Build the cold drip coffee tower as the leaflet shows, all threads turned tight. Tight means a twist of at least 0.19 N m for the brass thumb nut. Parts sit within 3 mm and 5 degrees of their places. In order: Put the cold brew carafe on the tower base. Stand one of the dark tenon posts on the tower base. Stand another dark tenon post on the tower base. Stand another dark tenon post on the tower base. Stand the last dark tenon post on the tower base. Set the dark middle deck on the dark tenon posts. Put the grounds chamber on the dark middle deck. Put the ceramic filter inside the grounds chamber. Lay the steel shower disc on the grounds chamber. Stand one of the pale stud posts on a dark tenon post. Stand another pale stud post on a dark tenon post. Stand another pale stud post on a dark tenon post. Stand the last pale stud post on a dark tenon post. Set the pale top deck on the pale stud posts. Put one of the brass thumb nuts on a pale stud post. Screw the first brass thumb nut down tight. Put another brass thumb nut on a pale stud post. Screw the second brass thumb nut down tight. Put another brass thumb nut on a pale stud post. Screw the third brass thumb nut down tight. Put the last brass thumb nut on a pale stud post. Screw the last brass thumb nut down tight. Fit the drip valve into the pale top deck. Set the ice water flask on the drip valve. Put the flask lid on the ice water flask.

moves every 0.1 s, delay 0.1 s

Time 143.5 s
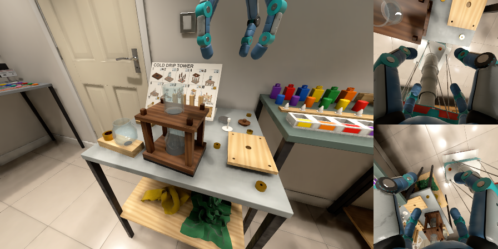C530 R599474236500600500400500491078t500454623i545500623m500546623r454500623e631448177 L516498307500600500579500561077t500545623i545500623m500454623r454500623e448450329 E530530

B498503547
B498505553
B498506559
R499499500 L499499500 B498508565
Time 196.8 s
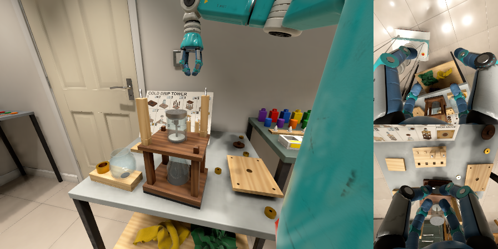C520 R505495383499600499552499414020t500484623i517500623m500517623r483500623e565459348 L404488200500600500402500482077t500545623i545500623m500454623r454500623e398446129 E450520

R499552507
R500551500
R500545499
R501536500
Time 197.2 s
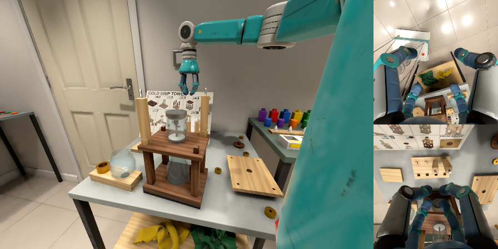C520 R503516389500600500553500415020t500484623i517500623m500517623r483500623e564467350 L404488200500600500402500482077t500545623i545500623m500454623r454500623e398446129 E450520

R501528500
R500519499
R500512499
R501505500
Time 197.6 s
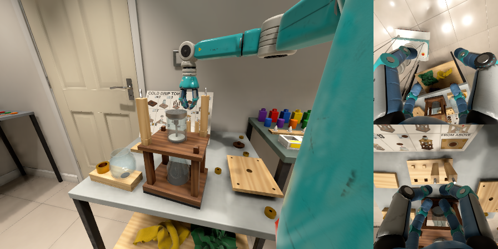C520 R503529389500600500553500415020t500484623i517500623m500517623r483500623e564472350 L404488200500600500402500482077t500545623i545500623m500454623r454500623e398446129 E450520

hold
hold
hold
R500506500500499500500
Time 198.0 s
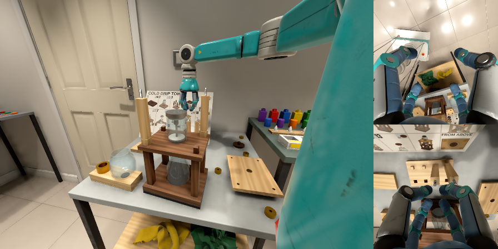C520 R503531389500600500553500415020t500484623i517500623m500517623r483500623e564473350 L404488200500600500402500482077t500545623i545500623m500454623r454500623e398446129 E450520

R500515500
R500522500500499500500
R500523500
R500519499500499500500
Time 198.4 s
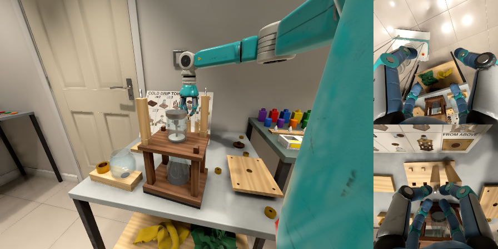C520 R503538389500600500554500416020t500484623i517500623m500517623r483500623e564475350 L404488200500600500402500482077t500545623i545500623m500454623r454500623e398446129 E450520

R500513500
R500506500
hold
hold
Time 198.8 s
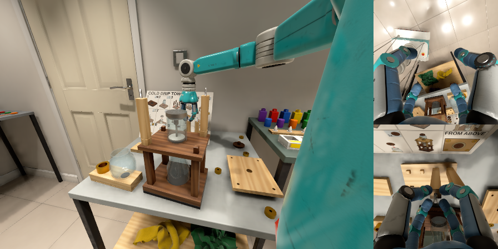C520 R503543389500600500554500416020t500484623i517500623m500517623r483500623e563478350 L404488200500600500402500482077t500545623i545500623m500454623r454500623e398446129 E450520

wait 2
Rt500506499i496500500m500496500r505500500
hold
Rt500505500i496500500m500496500
Rt500504500i495500500m500496500r505500500
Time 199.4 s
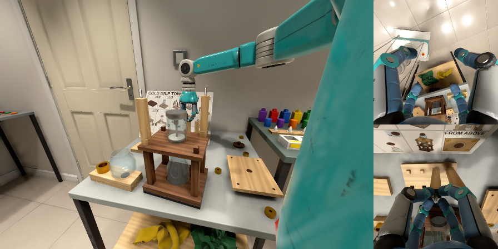C520 R503543389500600500554500416012t500488623i514500623m500514623r487500623e563478350 L404488200500600500402500482077t500545623i545500623m500454623r454500623e398446129 E450520

Rt500504500i495500500m500496500r505500500
Rt500505500i495500500m500496500r505500500
Rt500504500i495500500m500495500r505500500
Rt500505500i495500500m500495500r506500500
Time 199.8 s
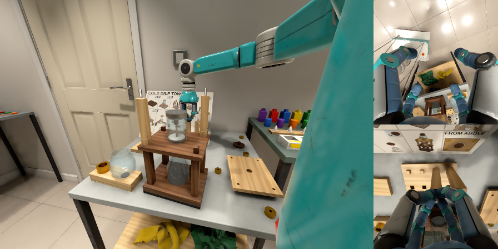C520 R503543389500600500554500416004t500493623i509500623m500510623r491500624e563478350 L404488200500600500402500482077t500545623i545500623m500454623r454500623e398446129 E450520

Rt500499500i494500500m500500499r501500500
Rt500512492i482500488m500482488r519500487
Rt500524481i467500470m500467471r533500469
Rt500531471i461500453m500460457r541500453
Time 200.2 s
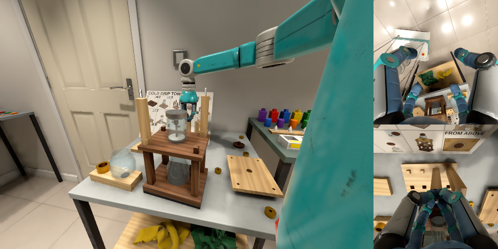C520 R503543389500600500554500416000t500495622i506500624m500509623r493500623e563478350 L404488200500600500402500482077t500545623i545500623m500454623r454500623e398446129 E450520

R501493499t500528474i462500456m500460457r539500456
R501484499t500527475i463500458
R499473497m500460456
R497465493
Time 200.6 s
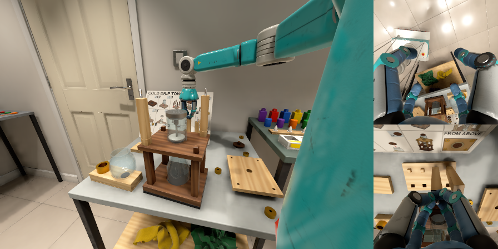C520 R503539389500600500554500416000t500497621i505500622m500509622r494500622e563477350 L404488200500600500402500482077t500545623i545500623m500454623r454500623e398446129 E450520

R492460484t500528474i462500457m500460457
R486458473500502500500m500461458e499479499
R481457464500504500500e497479499
R479458460499504500500e493486500
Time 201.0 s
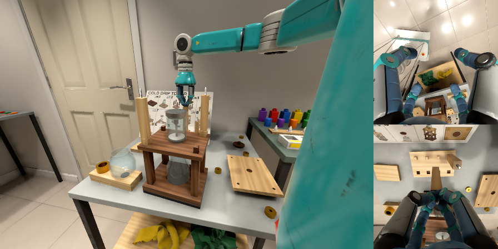C520 R498522381500600501553500415000t500496621i506500622m500508622r494500622e564469350 L404488200500600500402500482077t500545623i545500623m500454623r454500623e398445129 E450520

R479459459499504500500e491488500
R478461457499504500500
R478463458500505500500
R479466460500505500500
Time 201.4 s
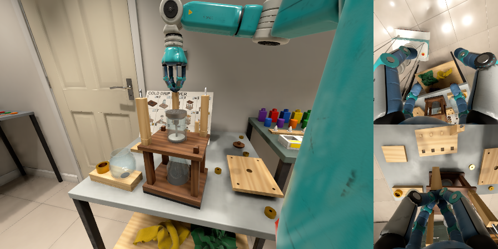C520 R489505363500600500547500412000t500496621i506500622m500508622r494500622e560463350 L404488200500600500402500482077t500545623i545500623m500454623r454500623e398446129 E450520

R483474465499504500500
R486485472
R490496481
R496506491
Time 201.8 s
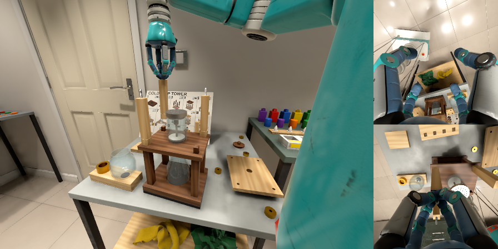C520 R481497349500600500543500410000t500496621i506500622m500508622r494500622e552460350 L404488200500600500402500482077t500545623i545500623m500454623r454500623e398446129 E450520

R500509498
hold
R501500500
hold
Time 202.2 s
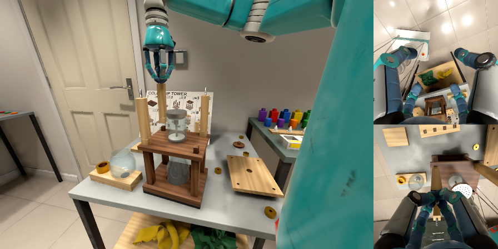C520 R481500348500600500543500410000t500496621i506500622m500508622r494500622e551461350 L404488200500600500402500482077t500545623i545500623m500454623r454500623e398446129 E450520

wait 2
R501500500500498500500
R500501499500496500500
R500502499499495500500
R501502499499494500500
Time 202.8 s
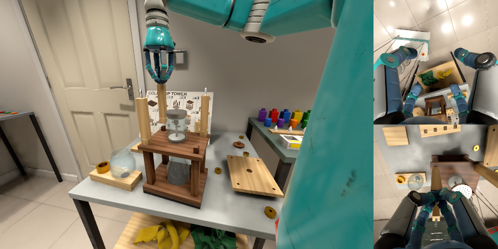C520 R481500348500600500545500411000t500496621i506500622m500508622r494500622e551461350 L404488200500600500402500482077t500545623i545500623m500454623r454500623e398446129 E450520

R501502500499495500500
R501501500500496500500
R501500499500498500500
hold
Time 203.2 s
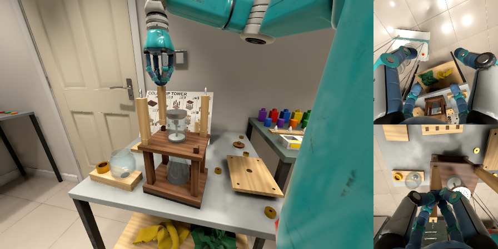C520 R481501348500600498552498415000t500496621i506500622m500508622r494500622e551462350 L404488200500600500402500482077t500545623i545500623m500454623r454500623e398446129 E450520

hold
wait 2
R500501500
R500503500500501500500
R501504500
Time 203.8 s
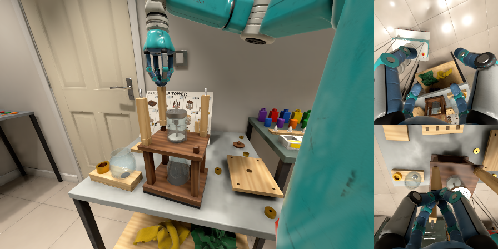C520 R481502348500600498552498415000t500496621i506500622m500508622r494500622e552462350 L404488200500600500402500482077t500545623i545500623m500454623r454500623e398446129 E450520

R501505500
R500506500
R500508500
R500507500
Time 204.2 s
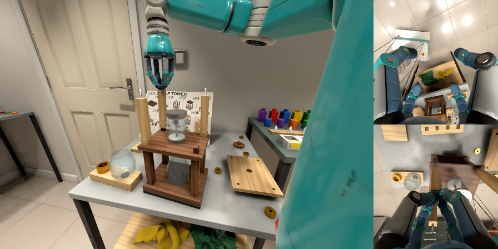C520 R481504348500600498552498414000t500496621i506500622m500508622r494500622e552464350 L404488200500600500402500482077t500545623i545500623m500454623r454500623e398446129 E450520

R501506499
R501503499
hold
hold
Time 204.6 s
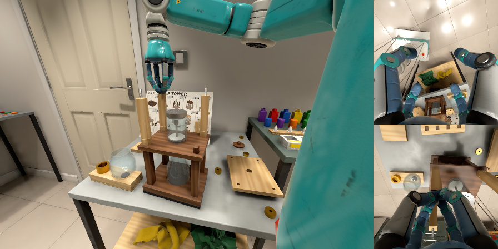C520 R481507348500600498552498414000t500496621i506500622m500508622r494500622e552465351 L404488200500600500402500482077t500545623i545500623m500454623r454500623e398446129 E450520

Rt500522482i468500470m500467472r533500470
Rt500508495i487500492m500487493r513500492
Rt500499500i501500500m500501500r499500500
Rt500498500i503500500m500502500r499500500
Rt500496500i503500500m500502499r497500500
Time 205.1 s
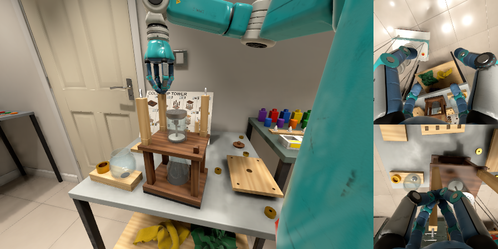C520 R481507348500600498552498414002t500495622i507500623m500510623r493500623e552465351 L404488200500600500402500482077t500545623i545500623m500454623r454500623e398446129 E450520

Rt500496500i504500500m500503500r496500500
Rt500491501i509500500m500508500r490500500
Rt500492501i509500500r489500500
Rm500503500r490500500
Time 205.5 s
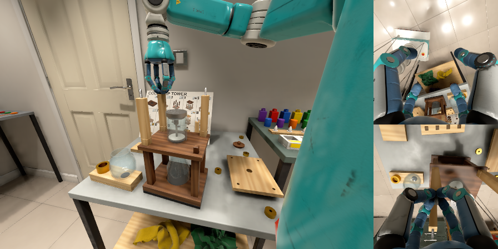C520 R481507348500600498552498414013t500488622i512500622m500515623r488500623e552465351 L404488200500600500402500482077t500545623i545500623m500454623r454500623e398446129 E450520

Rt500496501i503500501r497500501
R500497500
R501489500t500497501
R501478500t500499500r502500500
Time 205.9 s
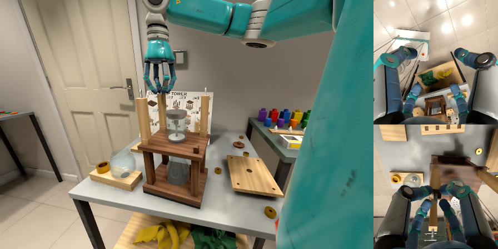C520 R481507348500600498552498414020t500483623i517500623m500517623r482500623e552465351 L404488200500600500402500482077t500545623i545500623m500454623r454500623e398446129 E450520

R503467502
R506464506500501500500
R518481521500507500500
R530504535500513500500
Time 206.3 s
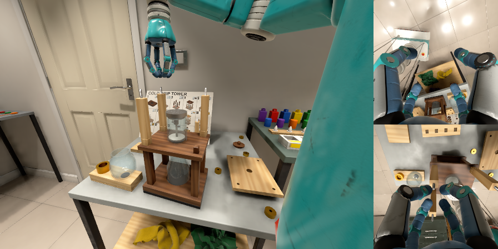C520 R483494351500600498550499413020t500483623i517500623m500517623r483500623e552460350 L404488200500600500402500482077t500545623i545500623m500454623r454500623e398446129 E450520

R537523542500516500500
R535532541501517500500
R534536539501517500500
R533537538501516500500
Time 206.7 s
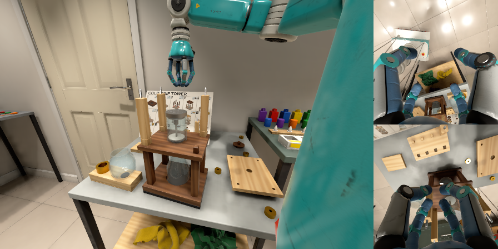C520 R497505368500600499528499404020t500483623i517500623m500517623r483500623e564462349 L404488200500600500402500482077t500545623i545500623m500454623r454500623e398446129 E450520

R532536537501517500500
R529535533501517500500
R524532526501511500500
R517528519
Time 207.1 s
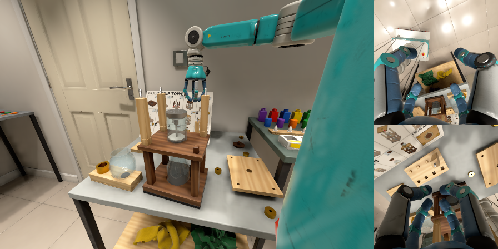C520 R511521383500600499504499400020t500483623i517500623m500517623r484500623e573466347 L404488200500600500402500482077t500545623i545500623m500454623r454500623e398446129 E450520

R509523510
R503518503e500503500
R500509500
R500501499
